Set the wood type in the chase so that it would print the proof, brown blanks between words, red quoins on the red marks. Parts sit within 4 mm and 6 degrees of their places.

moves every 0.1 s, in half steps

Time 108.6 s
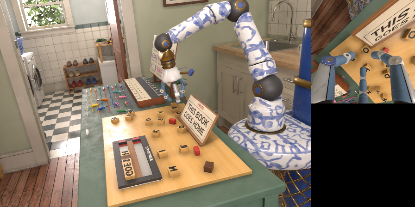C520 R513596510515599509416517449045t500469647i526516647m473515647e574512517

R494496494502606496500
R498498496500608494500e536478468
R500500496500606494500
R500500496498604494500
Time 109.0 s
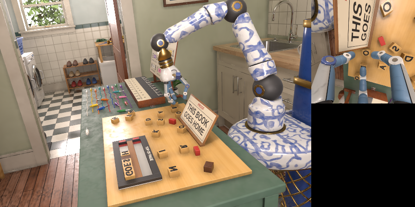C520 R514596508521598494406522526045t500469647i526516647m473515647e572513516

R500500494498606494500
R500510498496606494500e556472462
R498522500494604494500e558472462
R496534500494598496500e556472456
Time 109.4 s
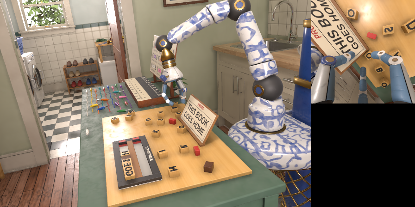C520 R514599507513596476454527584045t500469647i527516647m473515647e575511514

R496538500496584498500e554474454
R496534502496558500500
R496528504498532500500
R494516502500512500500
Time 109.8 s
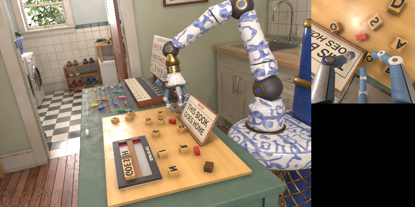C520 R514605507504596471489529595045t500469647i527516647m473515647e577510513

hold
hold
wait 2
R494510502
R494520504500502500500
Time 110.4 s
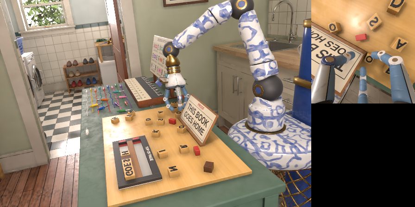C520 R514606507503596471489529595045t500469647i527516647m473515647e577510513

R494528504
R496530502t500503500i498498500m503499500
R496524502t500508500i493496500m507496500
R496514502t500512500i490494500m510494500
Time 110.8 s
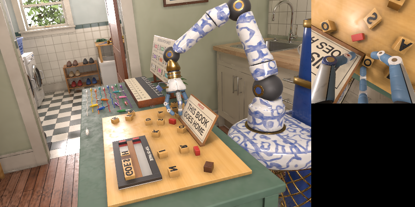C520 R514611507503596471490529595040t500472647i525514647m476514647e575511515

R494508500t500502500i498499500m502499500
R494504500t500502498i495497497m505497497
Rt500501498i494498496m506498496
Rt500505498i492496497m509496497
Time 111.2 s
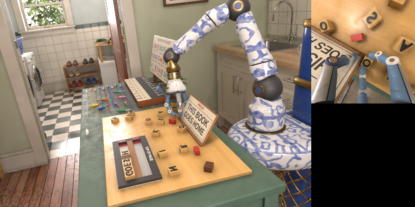C520 R514612507503596471490529595030t500478645i521511646m479510646e575511516

hold
Rm508498498
Rt500501500
hold
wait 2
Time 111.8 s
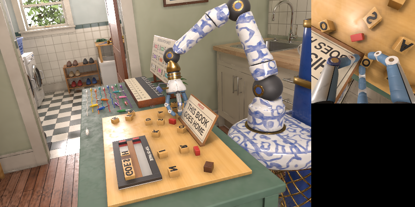C520 R514612507503596471490529595027t500482644i521509646m479509646e575511516

R494490502
R494478500500498500500
R484466498500486498500
R470458492500468498500
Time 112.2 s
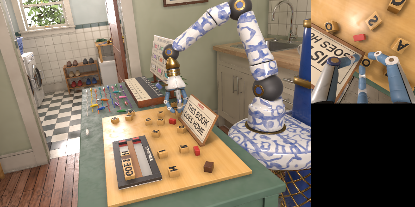C520 R513607507505596472486529595027t500482644i521509646m479509646e575511514

R448466478500440498500
R430478460502414498500e456522520
R420490444504402498500e438532514
R424498432504398498500e436532492
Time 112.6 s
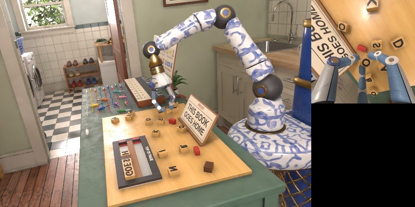C520 R501601499521596481436528572027t500482644i521509646m479509646e559520520

R428500420504396500500e440528474
R432500416504396502500e450520460
R438500414504396504500e462514452
R438500412504396504500e470508446
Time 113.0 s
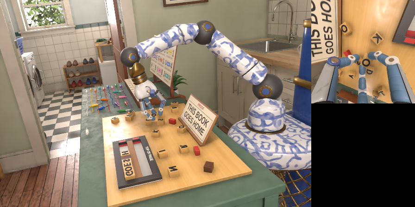C520 R488602482527596505404527505027t500482644i521509646m479509646e538533510

R438500410502396504500e480504446
R438500408502396506500e490498448
R438500408500396508500e498492450
R436500408500396508500e502492458
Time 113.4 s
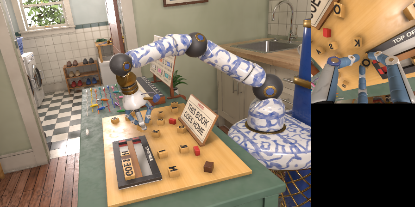C520 R475602463512596523428525435027t500482644i521509646m479509646e528541494

R432500410500396508500
R432504416498400508500
R444512434496418506500
R456522454496440506500
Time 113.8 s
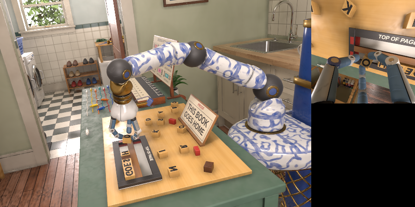C520 R463603446491597524488523404027t500482644i521509646m479509646e524548482

R470522474498466504500
R484518488
R490510496498498502500
hold
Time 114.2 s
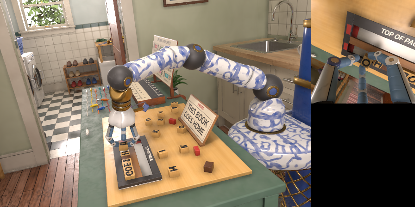C520 R460607443486596522502523403027t500482644i521509646m479509646e523549482

hold
hold
hold
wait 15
R492502496500498500500
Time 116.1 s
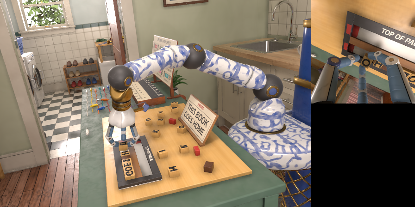C520 R460607443486597522502522403027t500482644i521509646m479509646e523549482

R492506492502492498500t500499500i493499498m506499498
R494510490504488496500t500500501m507499498
R496510492502490498500t500500501i492499498e514470528
R498506494t500501500
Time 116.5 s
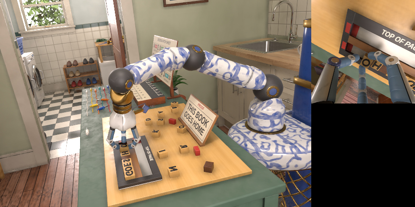C520 R460609442485596523509524403027t500481645i521509646m479509646e523550481

R498504496500500500500
R496506494t500500499
R492506494500500494500
R490508494502500490500
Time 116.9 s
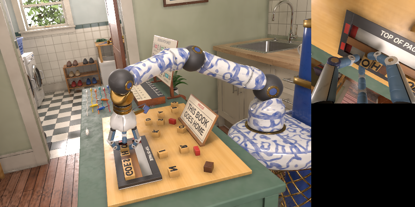C520 R461609441488596524509525404026t500482644i520509646m478508646e523551481

R484508492502500486500
R482508492502500484500
R484508492502500488500
R488506492502500492500
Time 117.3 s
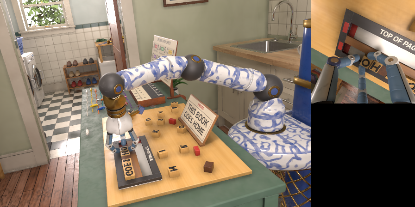C520 R460611441497597525512526404027t500482644i520509646m478508646e521558473

R488502494
hold
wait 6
Rt500498501i496500498m505501498
R488498496t500493502i500503500m500504500
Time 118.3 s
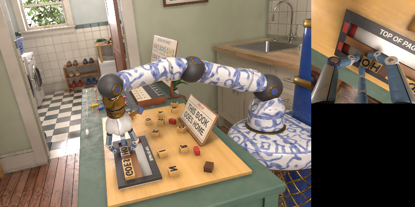C520 R460611441498597526512526404027t500481644i521509646m479508646e521559471

Rt500490502i504505500m497506500
Ri504505500m496505500
Ri504504500m497504500
Ri502502500
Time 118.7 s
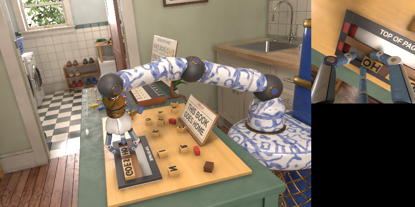C520 R460611441498597526512526404040t500472646i525514646m476514646e521559472

Rt500499500i501500500
Rm499501501
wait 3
R488490494
R488480496500502498500
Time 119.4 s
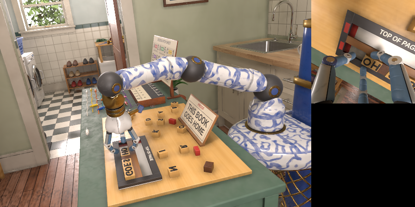C520 R460609441498597526512526404043t500471646i526515646m475515647e521558471

R488470508498514498500
R488468528498530500500t500498500i501501500m499501500
R488476558496556500500
R490488586494580500500m499500500
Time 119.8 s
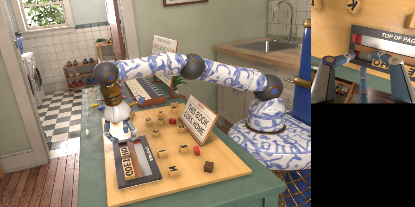C520 R460604451506597523480524405045t500469646i526515646m474516647e521557474

R490496604494592502500
R492500610494596502500e524440628
R492500612494598504500e532440630
R490498612496598506500e542440626
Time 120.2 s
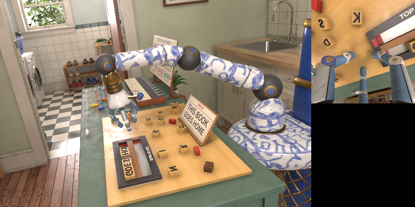C520 R461604475515598511421518442046t500469646i527515646m473515647e521553493

R492500612498600506500
R490500610498600506500
R490500610498598508500
R488500610502598508500
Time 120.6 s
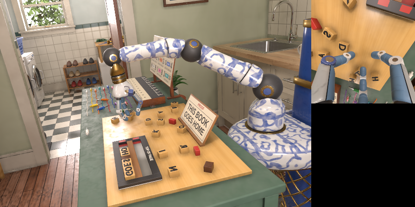C520 R462604499513599499402513512046t500469646i527515646m473515647e527548510

R486500610504600508500e562450576
R482500608504598508500
R482504598504590506500
R484508582504580504500
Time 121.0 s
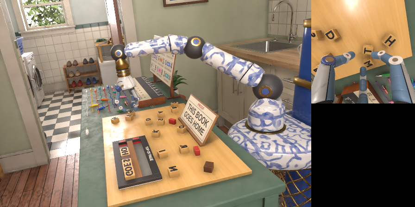C520 R460604521506600495434508574046t500469646i527515646m473515647e531547520

R484508556504554504500
R488508530502528502500
hold
R490502504502502500500
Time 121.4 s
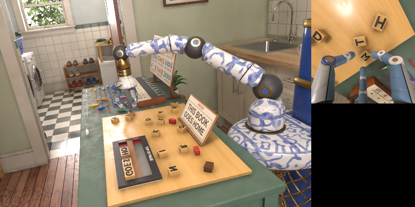C520 R459606526504600495450506586046t500469646i527515646m473515647e532547522

hold
hold
hold
R494508494498500502500
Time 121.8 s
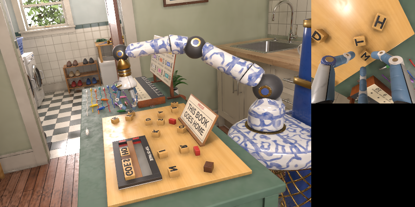C520 R459606526503600496450505586046t500469646i527515646m473515647e532547522

R498518488498502502500
R498524490
R496528496498502500500t500502500i498499500m503498500
R494524500t500508500i493496500m508495500
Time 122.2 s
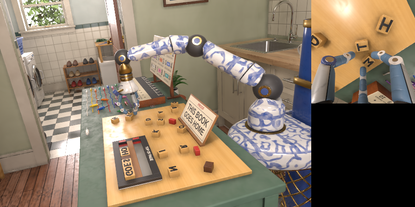C520 R461611524503600495451506587043t500470646i526515646m475514647e534546523

R492514500t500512500i490494500m511494500
R492506500t500511500i490494500m505497499
Rt500505500i501501500m501500499
Rt500500499i496499498m505498498
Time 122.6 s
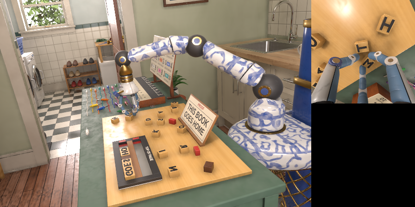C520 R460612524503600495451506587029t500481646i522511647m478511647e534546524

Rt500502498i492497496m511495496
R492502502t500503498m511495496
hold
hold
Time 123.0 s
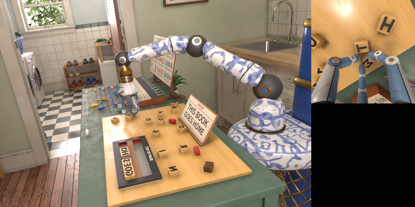C520 R461613524503600495451506587025t500484644i522509646m480508646e534546524

Ri491498497
hold
hold
hold
hold
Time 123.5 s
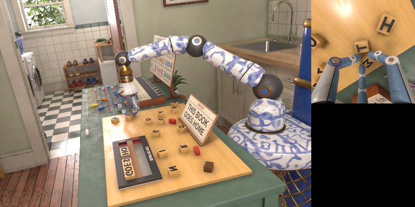C520 R460613524503600495451506587025t500484644i522509646m480508646e534546524

R492488502
R492476500500498500500e540458516
R494464490500486500500
R494458478500468500500
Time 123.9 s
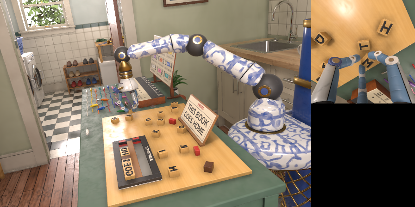C520 R461606522503600495444505583025t500484644i522509646m480508646e534545523

R494464456502440498500
R496478434504416496500
R496490420504404498500e530456492
R496496414504400498500e530458496
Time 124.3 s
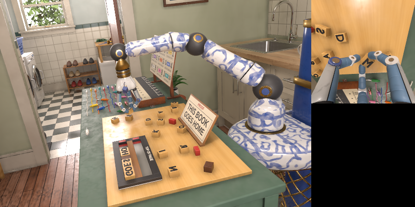C520 R462602507505600502406505533025t500484644i522509646m480508646e533543518

R494500414504398498500e528460494
R492500414504398500500e528460494
R492500412504398502500e528462496
R490500412502398502500
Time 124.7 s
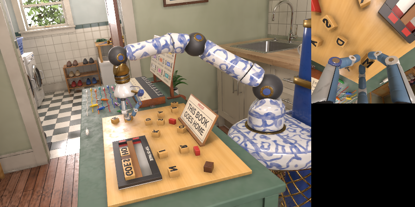C520 R461602488501600509410505457025t500484644i522509646m480508646e531542512

R486500412502398502500
R484500412502398504500
R484502410502398504500e516476502
R484502410500398504500e512482504
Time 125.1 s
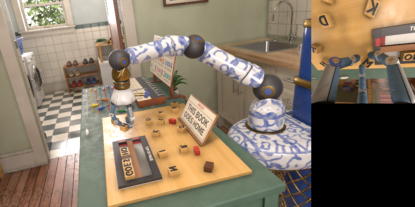C520 R459602469492599508465505406025t500484644i522509646m480508646e528544505

R482502408498398504500e510484502
R482504412498404504500e508488504
R484512430498420504500e508490510
R486520452498442502500e512488520
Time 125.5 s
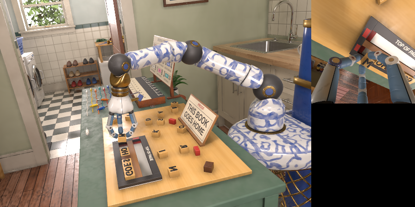C520 R457604452486599501530505405025t500484644i522509646m480508646e524548500

R488522474498468502500
R490518488
R492510496498498500500
hold
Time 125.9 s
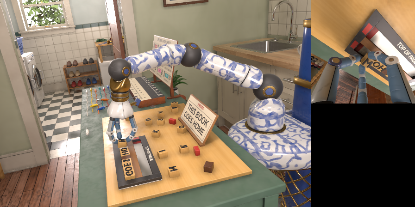C520 R457607449486599499539504408025t500484644i522509646m480508646e523551500

hold
R494500500
hold
hold
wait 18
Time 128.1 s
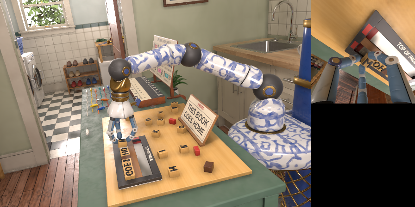C520 R457607450486599498539504408025t500484644i522509646m480508646e523550500

R496506492500506500500t500499501i492499498m508499498
R498510490500510500500t500499500i491499497m509498497
R500510492500508500500t500501500i491498497
R498508496t500501500
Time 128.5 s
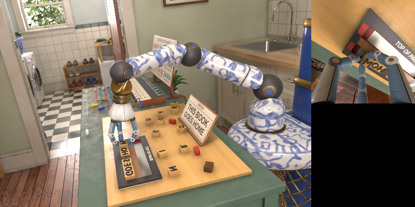C520 R458609448486599500534504406025t500484645i522509646m480508647e523550500

R498504496
R496504496
R494504496500500496500
R490506496502500490500
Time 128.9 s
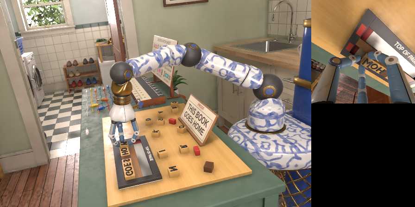C520 R459610448488599500534504406024t500484645i522509646m480507646e523550499

R486508494502500486500
R484508492502500484500
R486506494502500488500
R488506496502500492500
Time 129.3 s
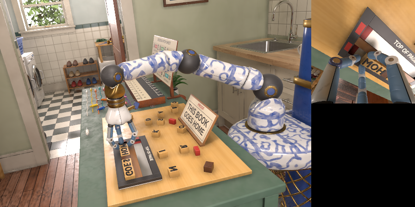C520 R458611447498600502534503406024t500484645i522508646m480507646e520555492

R490504498502500496500
hold
hold
hold
Rt500499500i492499498m508499497
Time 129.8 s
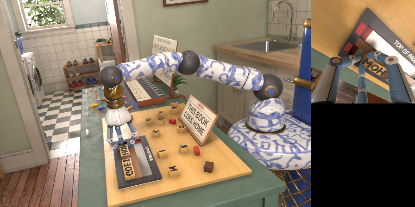C520 R458611447499600503534503406024t500484645i522508646m480507646e520556490

R490498496t500494501i497502499m503502499
Rt500489502i502505500m497506500
R490500498t500488501i503506500m495507500
Rt500492501i503505500m495507500
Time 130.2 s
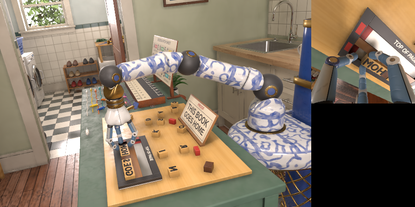C520 R458611447499600503534503406035t500474646i524512646m478512646e520556490

Rm496504500
Ri501501500m498501500
hold
Rm500499500
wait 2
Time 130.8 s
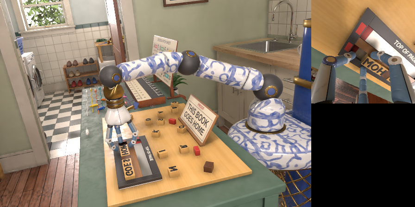C520 R458611447499600503534503406043t500471647i526515646m474514647e520556490

R490490496
R490478500
R490470512500504500500
R488468532500510500500t500498500i501501500m499501500
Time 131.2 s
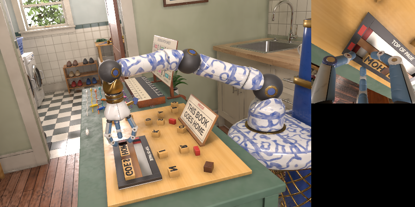C520 R457606450499600503532503405043t500471647i526515646m474514647e520555490

R490478564500520500500e530450578
R490490594500528498500e536452598
R490496616500532498500e544450608
R490500624500534500500e550452608
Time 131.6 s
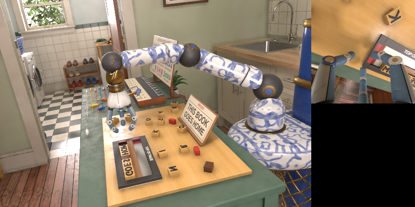C520 R457604471500600503511503401046t500469647i526516647m473515647e523551503

R490502628502534500500e552456600
R490500626502534498500e552460586
R490500626502534498500e552464580
R490500626502534500500e552470576
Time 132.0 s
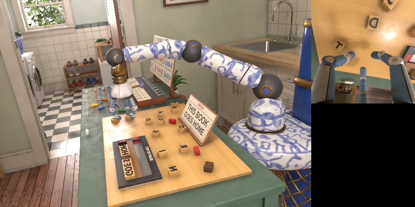C520 R457604500501600505485505401046t500469647i527516647m473515647e528550517

R488504612500530500500
R490506594500528500500
R490508560502518500500
R490508532502510500500
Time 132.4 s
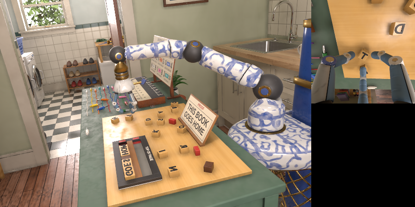C520 R457606517502600505469505405046t500469647i527516647m473515647e530551523

R490504512
hold
hold
hold
hold
